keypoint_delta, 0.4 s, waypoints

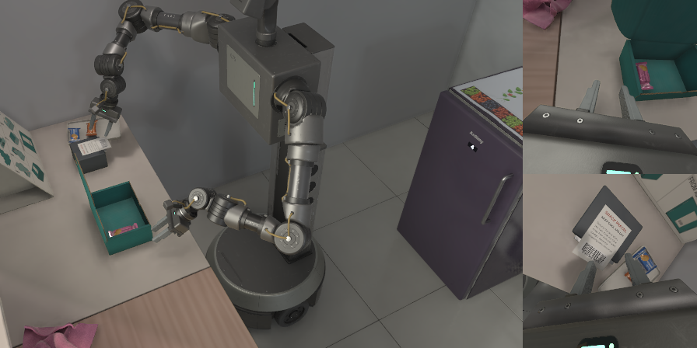R -591 1327 1631, -38 92 -12, -92 -36 16, 52. L -298 1347 1125, -75 64 -17, -22 0 97, 36. Base. Camera 1457, 2 69 73, 100 -3 0

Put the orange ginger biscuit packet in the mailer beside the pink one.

R418511624518505531515511487 L500500500
